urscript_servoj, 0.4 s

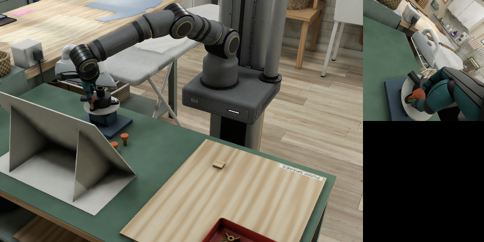R joints 12 54 -23 56 -13 92 121, 465 -279 134, 0 -1 -100, -85 -53 0, 11, tips 13 23 104, 13 55 105, 5 37 53. Torso joints 576. Base. Camera 1377 570 811, -74 -41 -53, -49 87 1
servoj([0.2041, 0.9349, -0.4079, 0.9787, -0.2350, 1.6004, 2.1087])
rq_move(221)
set_thumb([0.013, 0.023, 0.104])
set_index([0.013, 0.055, 0.105])
set_middle([0.005, 0.037, 0.053])
set_torso([0.576])
set_base([0.000, 0.000, 0.0000])

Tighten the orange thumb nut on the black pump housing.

servoj([0.1546, 0.8296, -0.4048, 1.1602, -0.3184, 1.4256, 1.9862])
rq_move(213)
set_thumb([0.013, 0.020, 0.104])
set_index([0.013, 0.056, 0.105])
set_base([0.000, 0.000, 0.0001])
